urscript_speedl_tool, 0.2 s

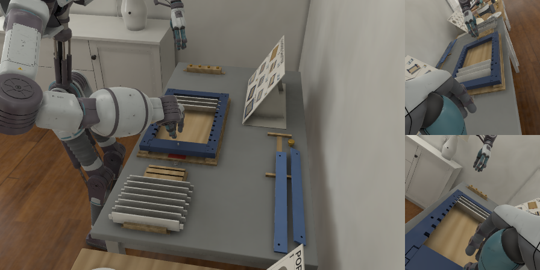R -102 828 1154, 4 98 20, 19 -20 96, 13, tips 21 41 153, 30 74 155, 6 75 155. L -121 744 1805, 1 100 0, -31 0 95, 50, tips 22 -23 153, 29 -93 155, 6 -93 154. Base. Camera 1736, 0 59 81, 100 0 0

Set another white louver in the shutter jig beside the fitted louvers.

speedl(in_tool([0.006, -0.285, -0.044, 0.50, -0.01, -0.04]), a=5) # right
rq_move(227) # right
set_thumb([0.000, 0.000, 0.000]) # right
set_index([0.000, 0.000, 0.000]) # right
set_middle([0.000, 0.000, 0.000]) # right
speedl(in_tool([0.000, 0.000, 0.000, 0.00, 0.00, 0.00]), a=5) # left
rq_move(148) # left
set_thumb([0.000, 0.000, 0.000]) # left
set_index([0.000, 0.000, 0.000]) # left
set_middle([0.000, 0.000, 0.000]) # left
set_base([0.000, 0.000, 0.00])
